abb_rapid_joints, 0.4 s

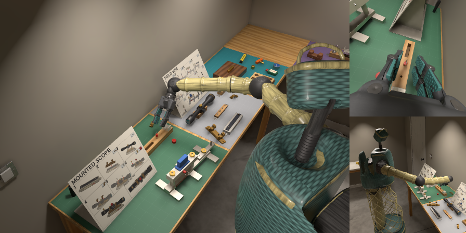R joints 78 30 86 63 132 70 92, 881 -61 142, -24 66 -71, 95 33 -1, 35. Torso joints 831. Base. Camera -196 679 1347, 59 -46 -66, -61 -79 1
MoveAbsJ [78.4,29.5,86.0,63.0,131.6,70.4,91.8], vmax, fine, tool0;
g_MoveTo 34.5;
Set_torso [831.0];
Set_base [0.0,0.0,0.0];

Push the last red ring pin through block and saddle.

MoveAbsJ [78.2,29.6,85.8,63.1,131.4,69.7,91.9], vmax, fine, tool0;
